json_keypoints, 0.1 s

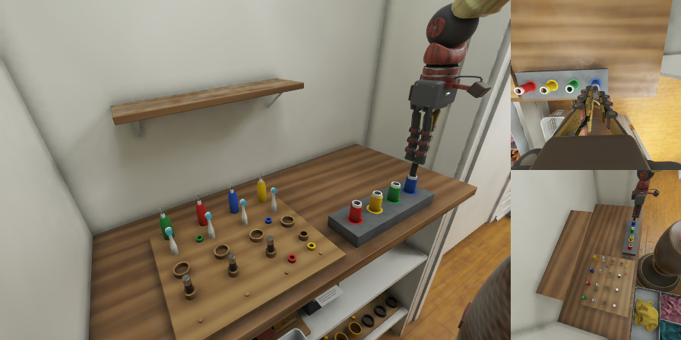R 399 -154 147, -1 1 -100, -18 -98 0, 12. Base. Camera 220 510 432, 70 -54 -47, -64 -76 -7
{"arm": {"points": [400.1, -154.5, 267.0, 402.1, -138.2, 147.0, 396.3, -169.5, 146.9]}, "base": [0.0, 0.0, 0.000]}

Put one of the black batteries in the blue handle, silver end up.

{"arm": {"points": [399.9, -153.9, 247.6, 400.7, -143.5, 127.6, 397.1, -163.2, 127.5]}, "base": [0.0, 0.1, 0.000]}
